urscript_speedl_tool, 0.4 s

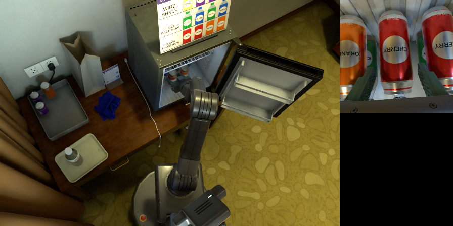R 148 1425 811, -39 53 75, -89 0 -46, 65. Base. Camera 2343, 8 92 38, 100 -9 0

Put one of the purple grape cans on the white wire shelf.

speedl(in_tool([0.118, 0.007, -0.191, -0.02, 0.02, -0.01]), a=5)
rq_move(104)
set_base([0.000, 0.000, 0.000])
